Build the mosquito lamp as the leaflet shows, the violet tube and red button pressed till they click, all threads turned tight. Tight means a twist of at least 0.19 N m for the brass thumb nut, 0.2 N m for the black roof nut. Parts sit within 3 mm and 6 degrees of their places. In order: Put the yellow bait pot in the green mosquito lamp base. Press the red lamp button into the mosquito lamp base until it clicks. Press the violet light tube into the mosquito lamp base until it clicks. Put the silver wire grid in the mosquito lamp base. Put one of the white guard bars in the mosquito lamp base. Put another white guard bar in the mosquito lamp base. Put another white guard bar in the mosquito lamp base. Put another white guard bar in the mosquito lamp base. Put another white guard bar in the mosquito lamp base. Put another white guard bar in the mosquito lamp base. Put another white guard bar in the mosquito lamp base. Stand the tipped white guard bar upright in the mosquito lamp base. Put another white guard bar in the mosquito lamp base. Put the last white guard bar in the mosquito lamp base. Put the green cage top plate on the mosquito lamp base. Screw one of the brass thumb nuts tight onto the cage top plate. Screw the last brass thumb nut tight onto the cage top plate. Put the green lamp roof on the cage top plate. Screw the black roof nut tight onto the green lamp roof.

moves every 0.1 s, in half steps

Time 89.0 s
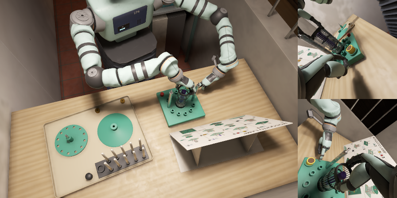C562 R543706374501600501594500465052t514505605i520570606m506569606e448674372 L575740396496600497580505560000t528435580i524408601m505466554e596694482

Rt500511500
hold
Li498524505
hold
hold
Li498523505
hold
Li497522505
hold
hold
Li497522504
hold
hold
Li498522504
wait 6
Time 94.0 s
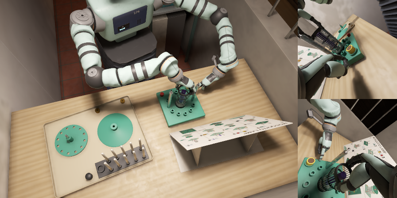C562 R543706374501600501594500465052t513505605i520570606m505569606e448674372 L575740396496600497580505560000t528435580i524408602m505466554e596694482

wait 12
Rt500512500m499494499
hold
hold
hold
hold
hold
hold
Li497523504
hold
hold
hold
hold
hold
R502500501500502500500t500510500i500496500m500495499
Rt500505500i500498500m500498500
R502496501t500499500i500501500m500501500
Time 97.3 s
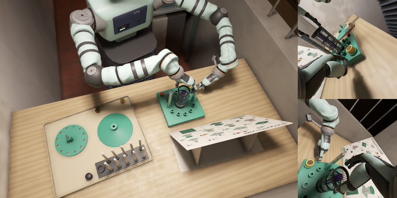C562 R543701374501600501594499465061t513501605i520574606m505574606e449672372 L575740396496600497580505560000t528435580i524408602m505466554e596694482

R500478500t500496500
Rt500499500i500505500
hold
Li499522504
R502498501
hold
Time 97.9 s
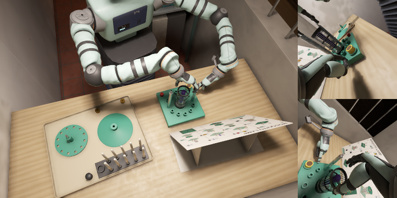C562 R543699374501600501594500465070t513498605i520581606m505580606e449670372 L575740396496600497580505560000t528435580i524407602m505466554e596694482

Li498523504
hold
hold
hold
hold
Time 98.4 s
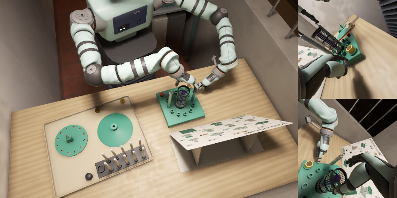C562 R543699374501600501594500465070t513498605i520581606m505580606e449670372 L575740396496600497580505560000t528435580i524407602m505466554e596694482

hold
hold
Li498524504
hold
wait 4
R491480488t500501500i500499500m500498500 L504518506i497523504
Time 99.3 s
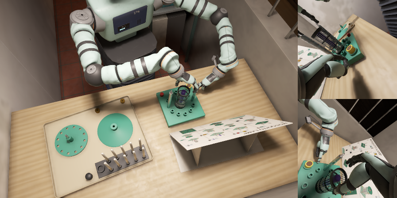C562 R543699374501600501594500465070t513498605i520581606m505580606e449670372 L575740396496600497580505560000t528435580i525408602m505466554e596694482

R477462475t500507500i500493500m500492500 L503518503
R459474453t500510500i500490500m500489500 L501516503
R445494435t500510500i500490500m500489500 L501514504
R437504428499500502500t500509500i500490500m500488500 L501514503
R435506426t500509500i500489500m500487500 L501514503
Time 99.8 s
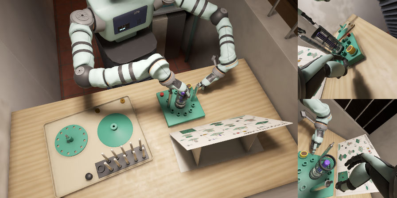C562 R531695360501600501594500465045t513510605i520568606m505567606e437669368 L574739396497600498580504560000t528435580i524410603m505466554e596694481

R435508426t500509499i500489499m501494499
R435508426t500509499i500494499m501495499
R435508426t500501499m500497499 Li498519503
R435508426t500503499i500497499m500495499
R437508426t500502500i500498500m500499500 Li498518503
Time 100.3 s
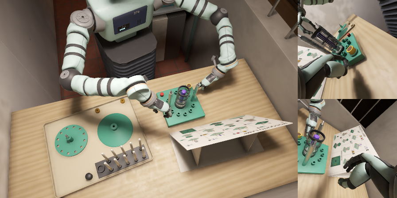C562 R513697339501600501594500466026t513519604i520558605m505557605e423672367 L574739396497600498580504560000t528435580i524411603m505466554e596694481

R437508428t500502500i500500501
R438508431497502501500t500505499i500499500m500498499 Li498517504
R445506435t500499500i500501500m500501500
R454506445t500502500i500498500m500499500 Li499516504
R463506457t500499501i500500501m500502501
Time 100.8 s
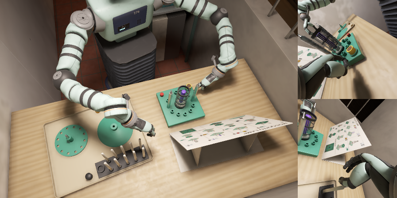C562 R496700321500600500594500465023t513521604i520557605m506556604e416674368 L574739396497600498580504560000t528435580i524410603m505466554e596694481

R473506469t500501500i500499500m500500501
R483508481t500500501i500501500m500501501
R493506491 Li498516503
Li498517503
hold
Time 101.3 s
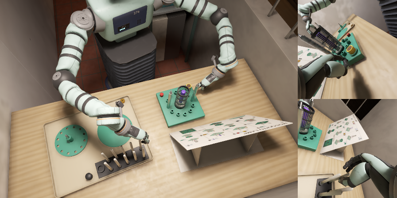C562 R492702315500600500594500465023t513522605i520558605m506557606e416675368 L574739396497600498580504560000t528435580i524410603m505466554e596694481

Li499516503
Li499515503
R501500503 Li499514503
R502516505i500499500
R502534507499500502500 L504514506i499514503
R501536504
R501528503
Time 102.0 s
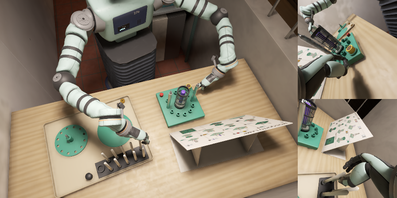C562 R492708316499600500594500465023t513522605i520557605m506557606e415678368 L574740396497600498580504560000t528435580i524408602m505466554e596694481

R501514503
R501504503
hold
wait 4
R499498502
hold
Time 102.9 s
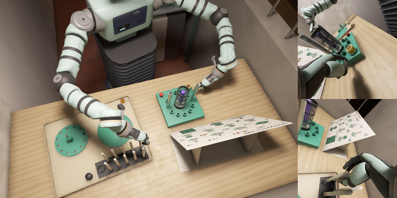C562 R492710316499600500594500465023t513522605i520557605m506557606e414679368 L574740396497600498580503560000t528435580i524408602m505466554e596694481

Li498515504
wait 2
Rt500506500i500495500m500494500
hold
Rt500506500i500495500m500494500
Rt500506500i500495500m500494500
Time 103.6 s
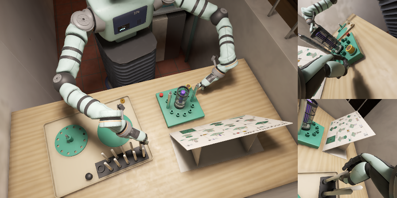C562 R491710316499600500594500465011t513528605i520551605m506551606e414679368 L574740396497600498580503560000t528435580i524407602m505466554e596694481

Rt500506500i500495500m500494500 Li498516504
Rt500506500i500494500m500494500
Rt500502499i500494500m500498499
Rt500504498i499498499m500497498 Li499517504
Rt500505498
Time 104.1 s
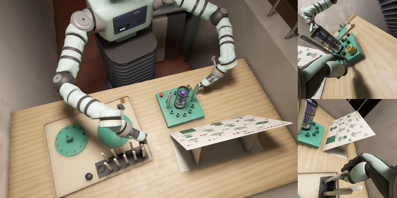C562 R491710316499600500594500465003t513530605i520546606m506546606e414679368 L574740396497600498580503560000t528435580i524407602m505466554e596694481

hold
R503484503
R503458503
R505432510500502500500
R513412524500508500500
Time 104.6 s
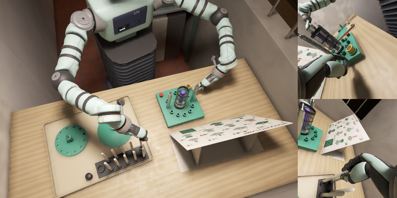C562 R492699318500600500593500463003t513531605i520547605m506547606e415675368 L574740396497600498580503560000t528435580i524407602m505466554e596694481

R524410540500514500500 Li499517504
R533420561500520500500
R541432574500526500500
R545442582500528500500
R546444585502530501500
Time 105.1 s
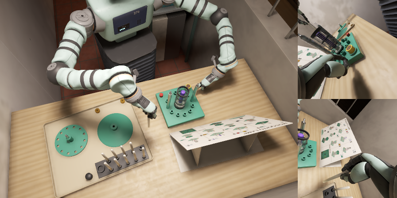C562 R501682334500600499584500446003t513531605i520547605m506547606e416662368 L574740396497600498580503560000t528435580i524407602m505466554e596694481

R546446585502530501500
R548446585500530500500 Li498518504
R548446585501530498500
R547446583503530499500
R547446583502530501500
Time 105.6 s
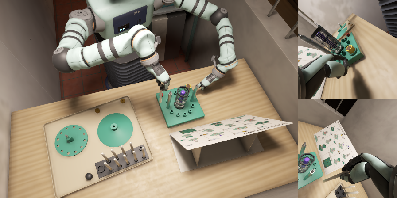C562 R515666359500600500563500422003t513531605i520547605m506547606e427646371 L574740396497600498580503560000t528435580i524408602m505466554e596694481

R548448585500530500500
R547452587501530498500
R546468585501530498500
R543496581500528500500
R536532566500524500500
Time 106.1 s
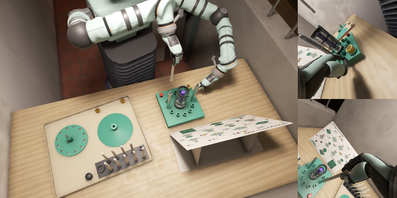C562 R527660382500600500539500408003t513531605i520547605m506547606e445627383 L574740396497600498580504560000t528435580i524408602m505466554e596694481

R524568545502516501500
R513590524503508499500e527534489
R505598508501504498500e521550478
R499592502
R499578502
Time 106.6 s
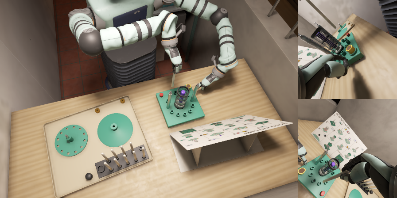C562 R530684387500600500533500406003t513531605i520547605m506547606e452634382 L574740396497600498580504560000t528435580i524408602m505466554e596694481

R500558500
R500540500
R499522502
R499508502
hold
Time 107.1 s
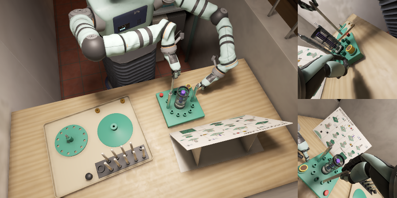C562 R530692387500600500533500406003t513531605i520547605m506547606e453640380 L574740396497600498580504560000t528435580i524408602m505466554e596694481

hold
hold
R498498499
hold
R499498497
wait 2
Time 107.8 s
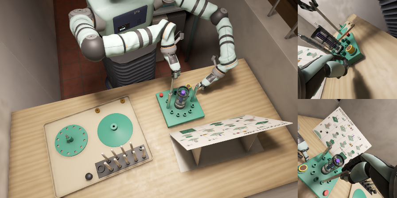C562 R529692386500600500533500406003t513531605i520547605m506547606e453640380 L574740396497600498580504560000t528435580i524408602m505466554e596694481

hold
Li498517505
hold
hold
Li499516504
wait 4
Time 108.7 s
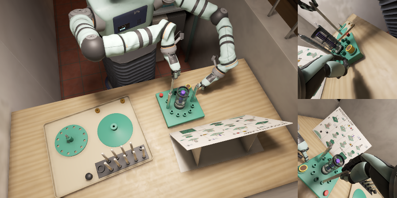C562 R529692386500600500533500406003t513531605i520547605m506547606e453640380 L574740396497600498580504560000t528435580i524407602m505466554e596694481

R500514489
R501530479499500502500
R501530485 Li499516503
R499522496
R499514502 Li498516503
